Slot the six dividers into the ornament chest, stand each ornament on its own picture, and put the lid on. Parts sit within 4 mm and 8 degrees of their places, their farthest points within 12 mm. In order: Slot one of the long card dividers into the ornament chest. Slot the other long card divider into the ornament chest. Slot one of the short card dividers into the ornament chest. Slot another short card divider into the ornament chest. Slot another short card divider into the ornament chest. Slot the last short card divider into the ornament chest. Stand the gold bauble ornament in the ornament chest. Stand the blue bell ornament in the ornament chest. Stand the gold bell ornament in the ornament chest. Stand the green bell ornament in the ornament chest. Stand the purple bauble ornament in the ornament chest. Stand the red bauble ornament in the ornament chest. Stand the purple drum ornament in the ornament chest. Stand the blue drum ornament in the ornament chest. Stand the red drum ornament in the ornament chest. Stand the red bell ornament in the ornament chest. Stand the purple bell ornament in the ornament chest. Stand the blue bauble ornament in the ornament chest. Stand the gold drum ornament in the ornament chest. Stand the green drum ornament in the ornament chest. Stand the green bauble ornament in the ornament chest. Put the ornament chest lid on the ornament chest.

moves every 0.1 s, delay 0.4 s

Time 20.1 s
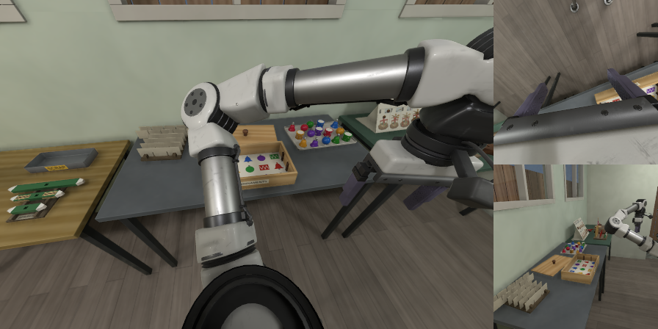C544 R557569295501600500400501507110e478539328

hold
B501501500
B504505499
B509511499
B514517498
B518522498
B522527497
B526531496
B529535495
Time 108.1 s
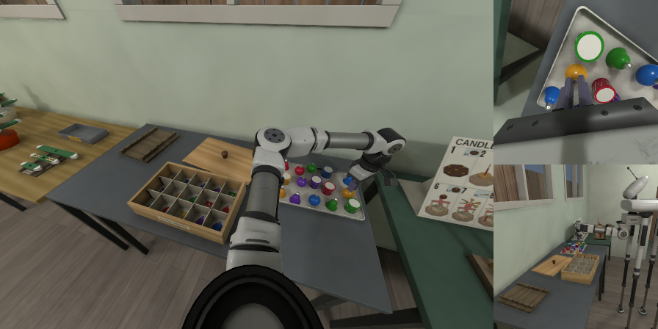C544 R600632352500600500411500455010e511568338

R500491500
R500479500
R499464500
R495454500
R481458502
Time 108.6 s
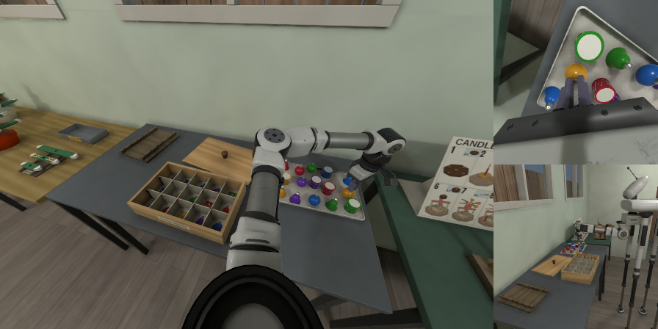C544 R600632352500600500411500455009e511568338

R464469504
R452484506
R446494506
R444500506
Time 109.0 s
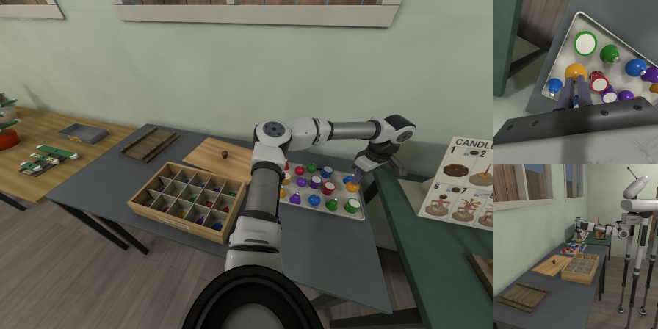C544 R599616352500600500411500455009e508559337

R444500506
R444500506
R444501506499499500500
R444500506
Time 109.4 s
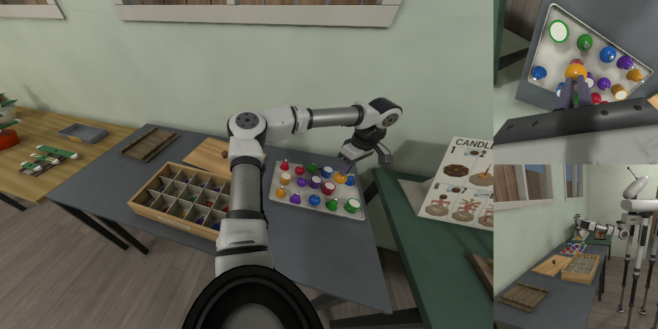C544 R581610354500600500411500455009e493557337

R444500506
R444500505
R444500506
R444500506
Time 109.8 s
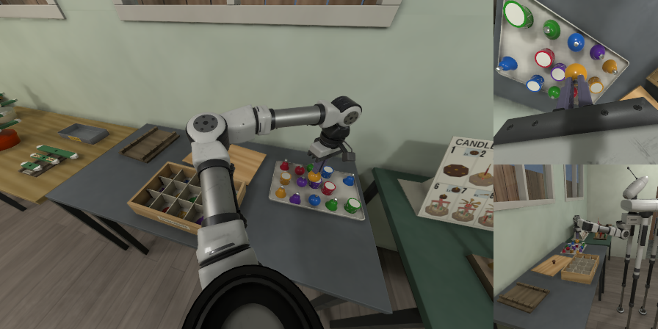C544 R555610357501600500411501454009e465557331

R444500506
R445500506
R445500505
R444500505
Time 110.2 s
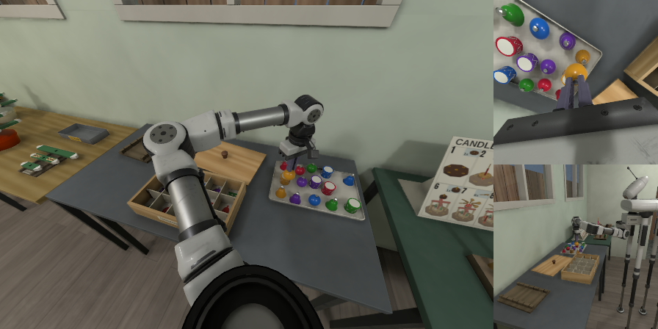C544 R534610359501600500411501454009e450558324

R444500506
R444501506
R444501506499500500500
R444500506
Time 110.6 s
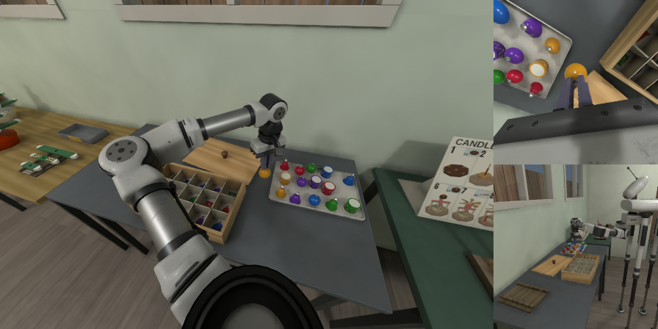C544 R508610362500600500411501454009e431560309

R444500506
R444500505
R444500505
R444500506
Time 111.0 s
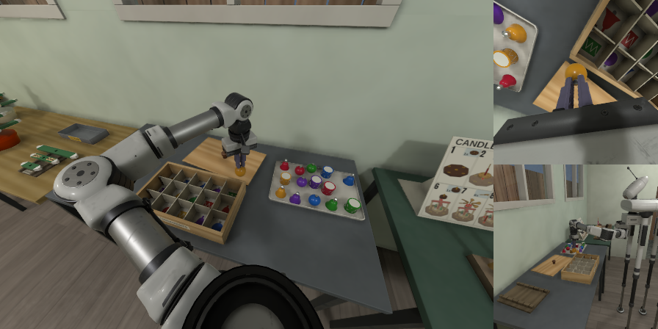C544 R487610364501600500411501454009e424562300

R444500506
R445500506
R445500506
R444501506
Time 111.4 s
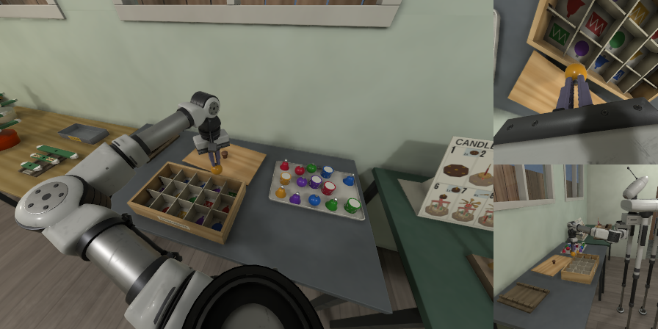C544 R463610367501600500411501454009e417564290

R444501505
R448502505
R454505505
R468508504
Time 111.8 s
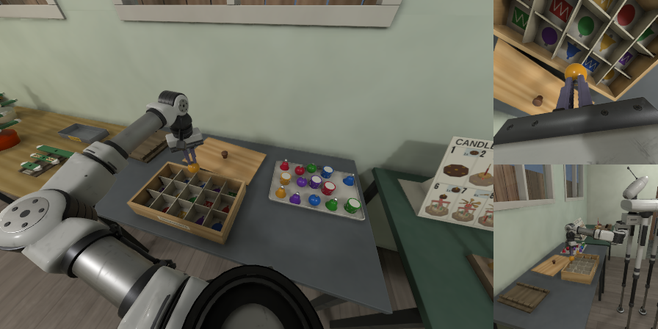C544 R440610370501600500411501454009e414565284

R482508502
R493506501
R497504500
hold
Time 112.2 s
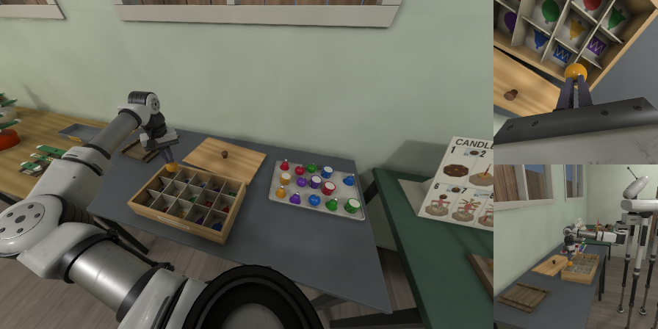C544 R418611372501600500411501454009e413566283

R500501500
hold
hold
R502508504
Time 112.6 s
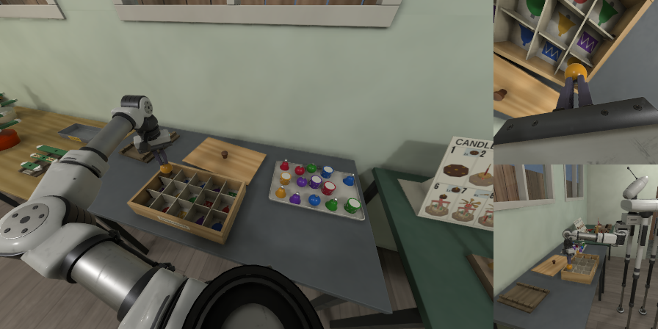C544 R413614372500600500411500454009e413568283

R504518507
R503529506
R501534503
R500529501
R501521500
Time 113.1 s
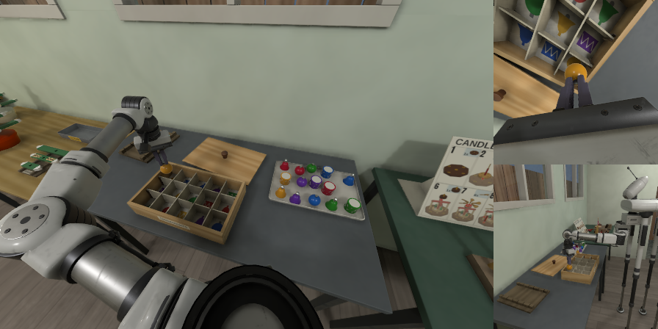C544 R413615373500600500411500454009e413568283

R500512499
R500506499
R500503500
hold
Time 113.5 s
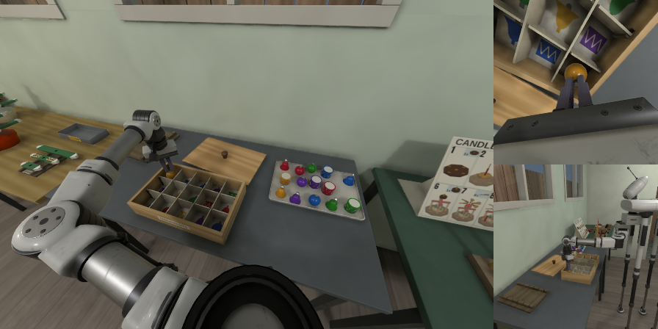C544 R414628375500600500411500454009e413574285

hold
R500501500
hold
hold
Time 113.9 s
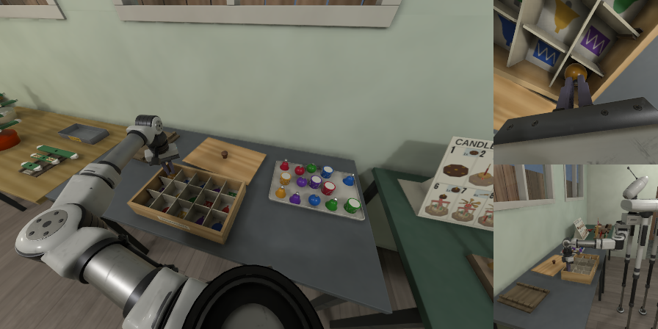C544 R414631375500600500411500454009e413576284

hold
R500500500
hold
hold
hold
R500500500500500500508
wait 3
R500499500
R500496500
R500491500
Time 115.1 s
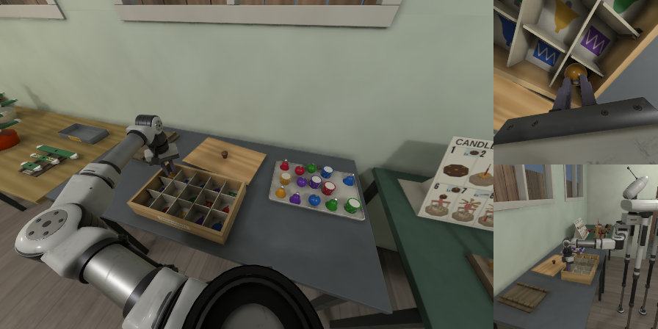C544 R414631375500600500411500454017e413576284

R500485500
R502481500
R511478500
R525480500
R540488500
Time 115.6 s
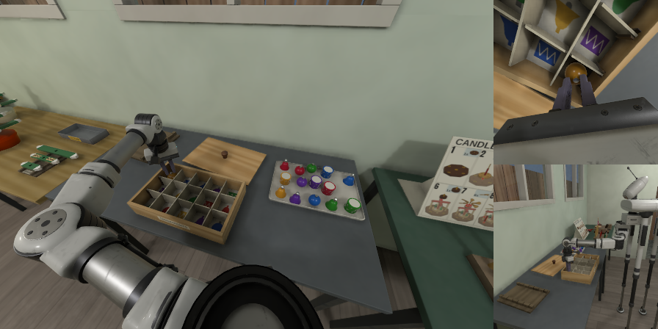C544 R414629375500600500411500454017e413575284

R551496500
R557500500
R558500500
R557500500
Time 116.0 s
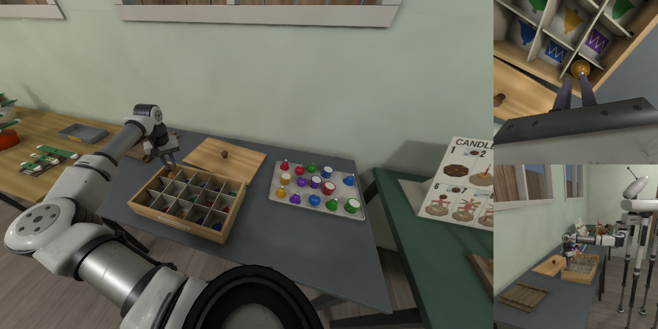C544 R419621375500600500411500454017e414571285

R557500500
R557500499
R557500499500501500503
R557500500
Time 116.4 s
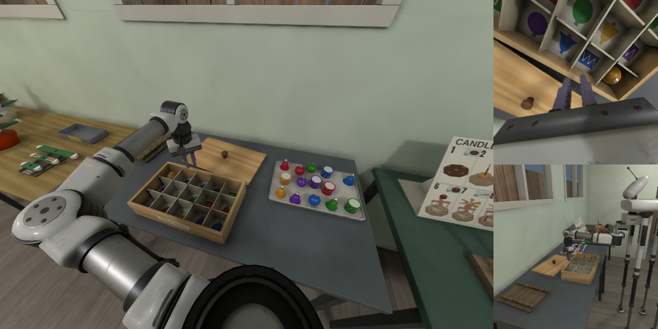C544 R442620374500600500411500454017e415569288

R557500500
R557500500
R557500499
R557500499
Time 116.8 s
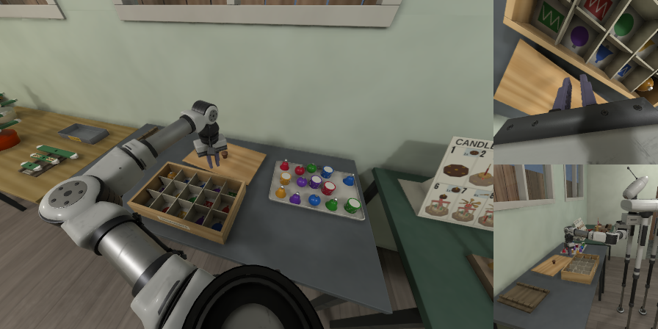C544 R466620374500600500411500454017e420568296

R557500499
R557500500
R556500500
R556500500
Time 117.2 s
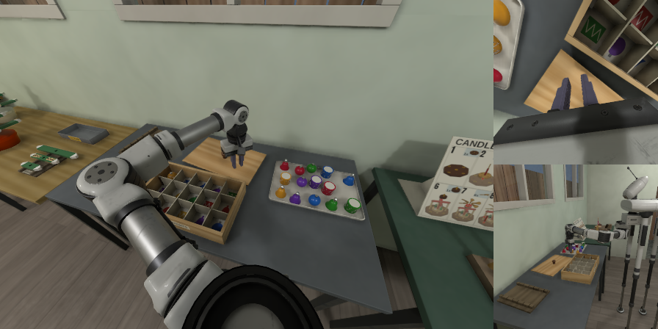C544 R493620373500600500411500455020e431567311

R557499500501500500503
R557499500
R557500499
R557501499
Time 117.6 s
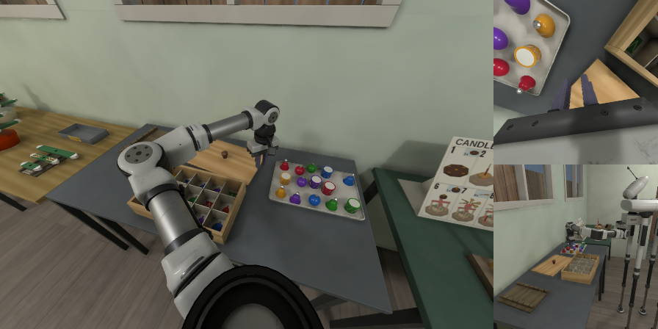C544 R514620373500600499411500455020e441566320

R557500500
R557500500
R557500499
R556500499
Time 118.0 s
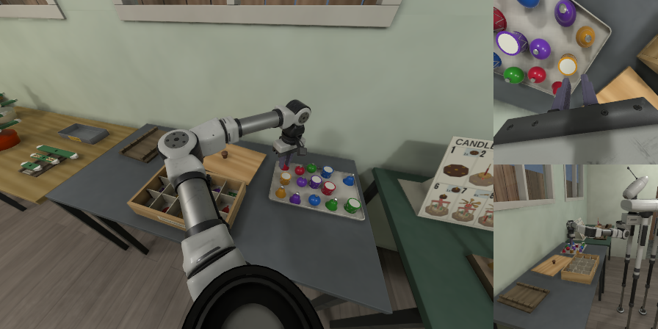C544 R541619373500600500411500455020e463565332

R556500499
R557500499
R557500500
R557500500
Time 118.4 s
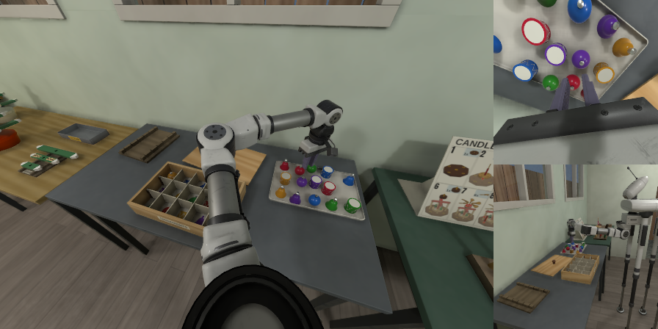C544 R562619372500600499411499455023e479565337

R556501499
R552506499
R545511500
R529514500
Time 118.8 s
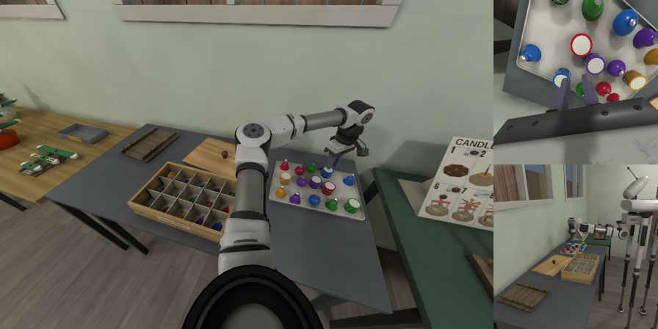C544 R586619372500600499411499455023e502565339

R514514500
R504510501
R501505501501500499500
R500502500
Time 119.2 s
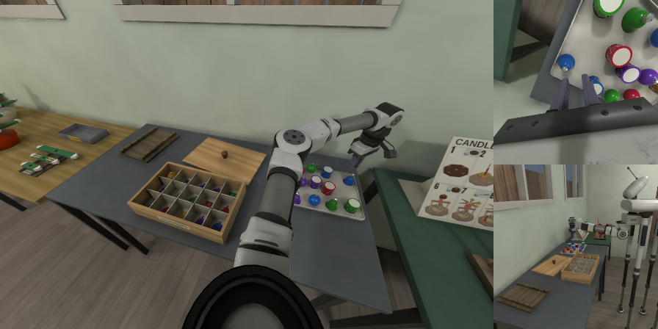C544 R607622371500600499411499455023e526568334

hold
hold
R500501501
R500507501
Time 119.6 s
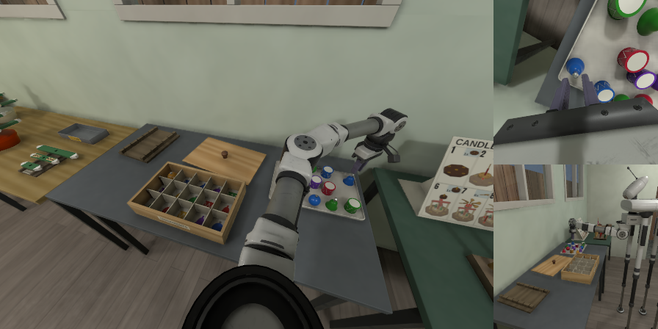C544 R611626371500600499411500455023e530570333

R501513500500500500497
R501515500
R500513500
R500509500
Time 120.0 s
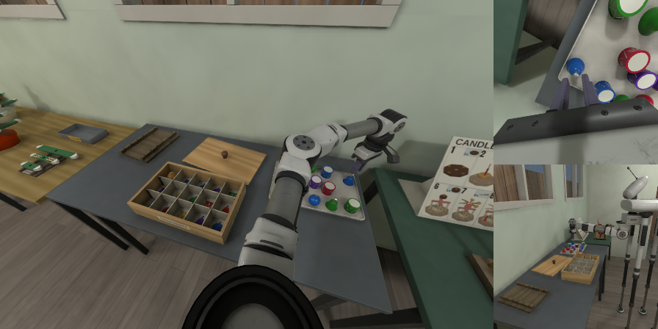C544 R611627372500600500411500455023e529570333

R500505500
R500502500
hold
hold
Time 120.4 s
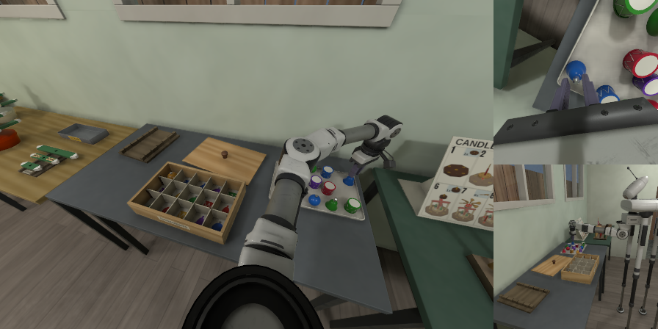C544 R611632371500600500411500455020e529573334

R500500500500500500497
hold
R500500500500500500497
hold
R500500500500500500497
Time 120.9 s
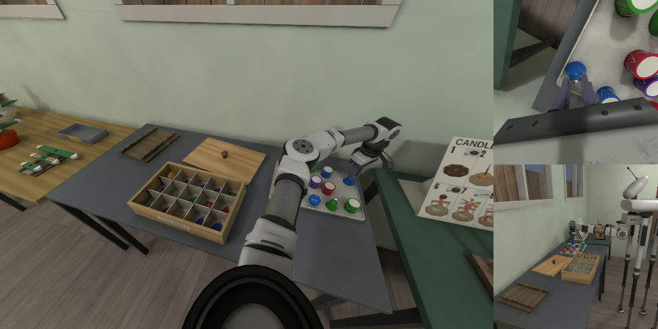C544 R612633371500600500411500455020e529574334

hold
R500500500500500500497
hold
hold
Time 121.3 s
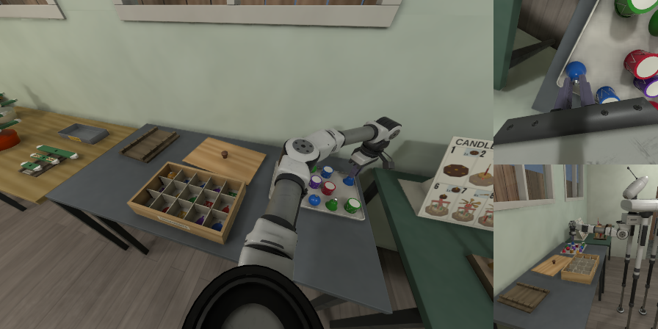C544 R612633371500600500411500455012e529574334

hold
R500491500
R500479500
R500463500
R496454500
R482456499
R466467498
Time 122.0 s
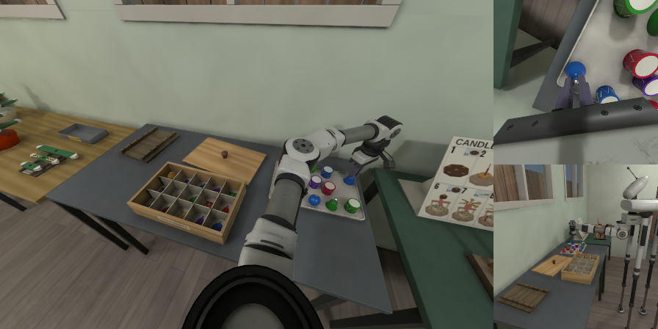C544 R611629371501600500411500455012e529572333

R453482498
R446494498
R443501497e441502509
R443501496e441502504
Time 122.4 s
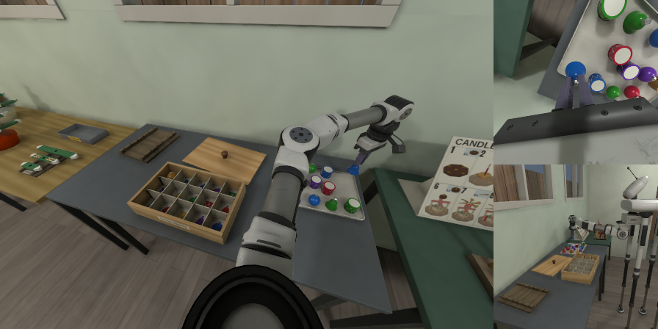C544 R606614371500600500411500455012e526565334

R443501497
R443501497
R444501497
R444500497
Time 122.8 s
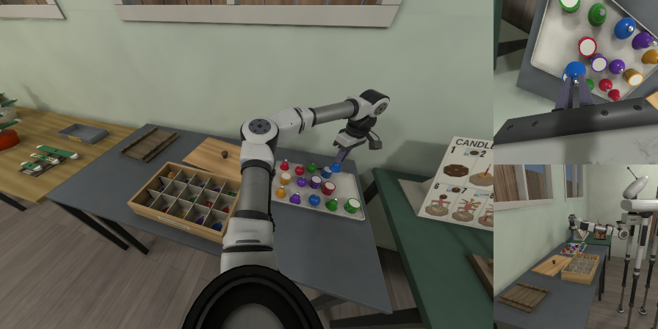C544 R581611370501600501411501455012e497562338

R443500497
R443500496499500501500
R444500497
R444500497
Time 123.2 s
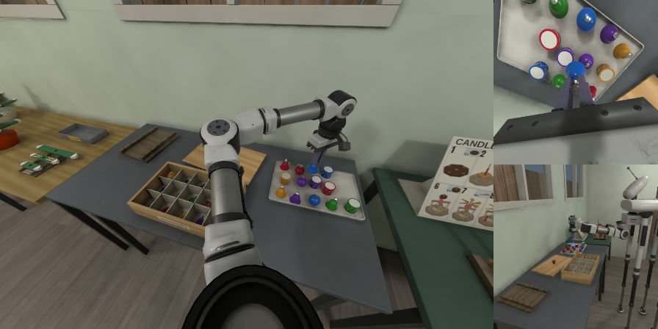C544 R561611369501600501411501455012e479561336

R444501497
R444500497499499500500
R444500497
R444500496
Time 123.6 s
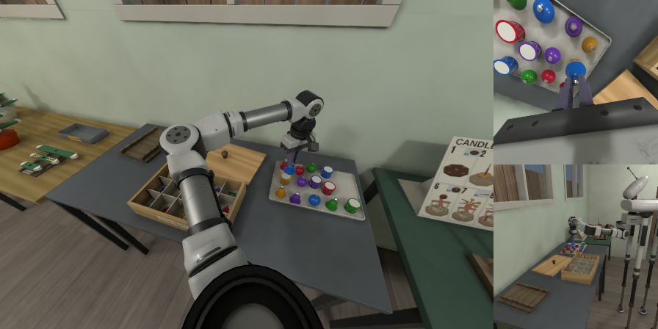C544 R537611368500600501411500455012e458561330

R444500497
R444500497
R444500497e471509469
R444500497e473509468
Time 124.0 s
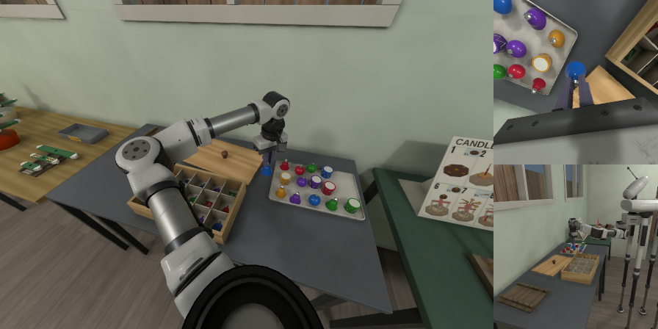C544 R510611366500600500411500454012e436563315

R443500497
R444500497
R444500497
R444500497
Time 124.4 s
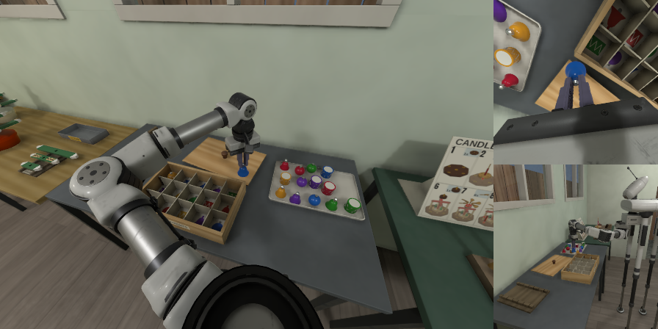C544 R490611365500600500411500454012e426565305

R447502497499500500500
R453505497
R467508498
R481508499
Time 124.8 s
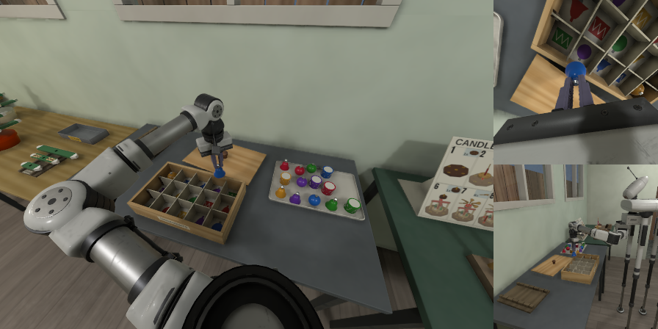C544 R466611364500600500411500454012e417567292

R493506500
R497504500
hold
R500501500
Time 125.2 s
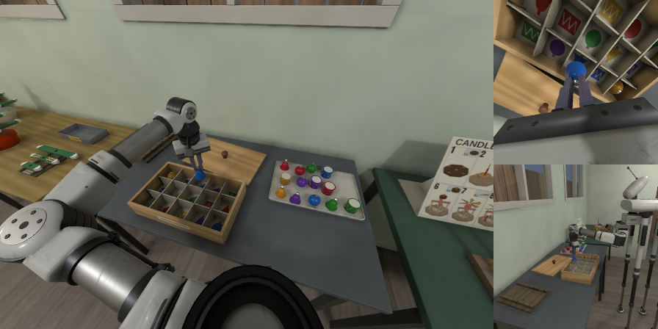C544 R449613363501600500411500454012e413569282

hold
hold
R501509499
R501519499
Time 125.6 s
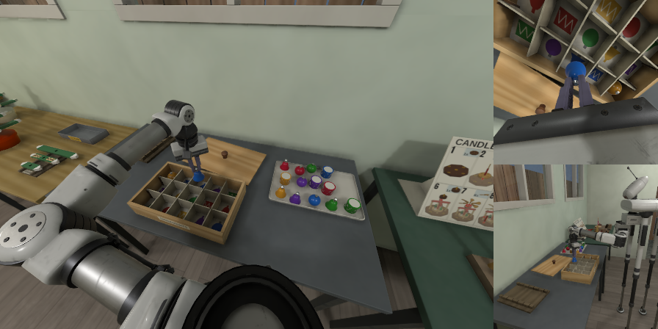C544 R447615364500600500411500454012e412570282

R500530500
R500534500
R500529500
R500520500
R500511500
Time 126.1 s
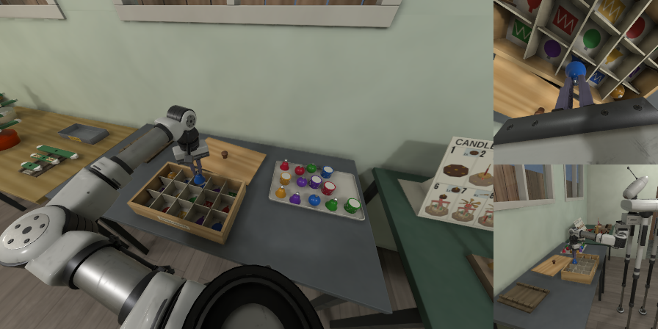C544 R448620363500600500411500454012e412572281

R501506500
hold
R500501500
hold
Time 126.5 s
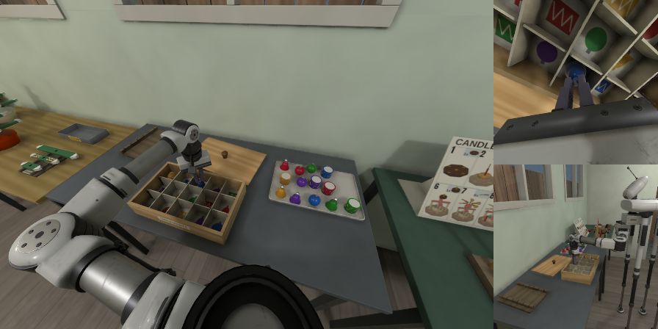C544 R448631363500600500411500454012e412578281

hold
R500501500500501500508
hold
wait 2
R500500500
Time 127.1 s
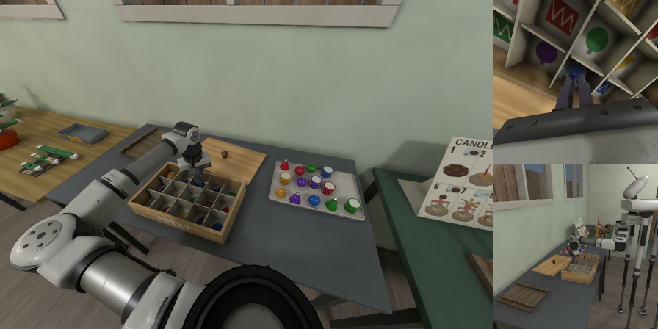C544 R448632363500600500411500454012e412579281

hold
R500496500
R500492500
R500486500
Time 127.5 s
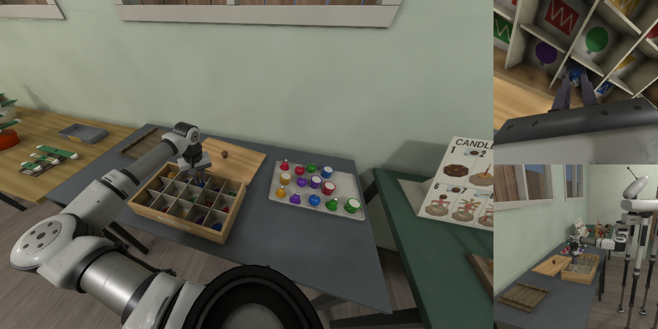C544 R448632363500600500411500455020e412579281

R500480500
R506476500
R516476499
R530483498
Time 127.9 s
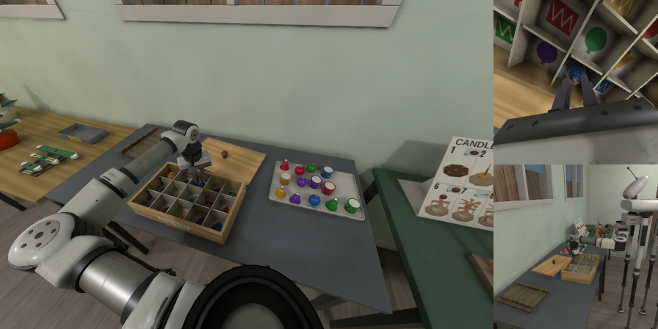C544 R448630363500600500411500455020e412578281

R543492496
R552498496e509501521
R554500496
R554500495500499500503
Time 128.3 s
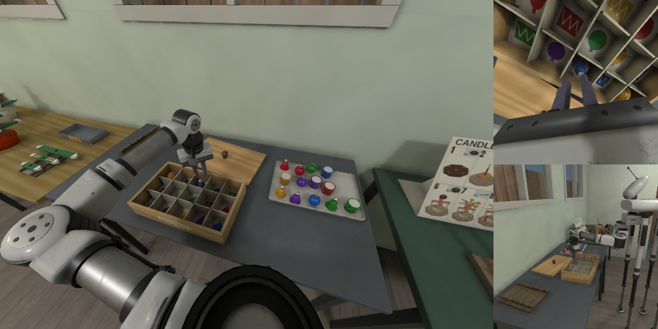C544 R452620363500600500411500455020e412573282

R554500495
R554500495500500500500
R554500495
R554500495
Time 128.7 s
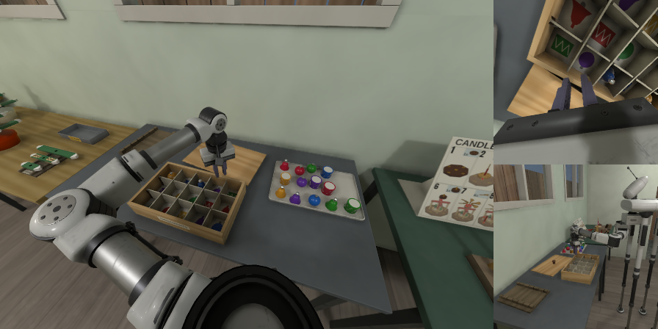C544 R473620361500600500411500455020e416572290

R554500496
R554501496
R554501495
R551504495501500500503
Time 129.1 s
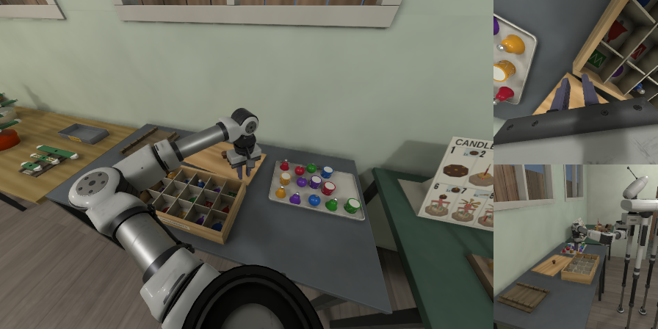C544 R496620359499600500411499454023e424570303

R546510496
R534514497
R519514498
R507511500
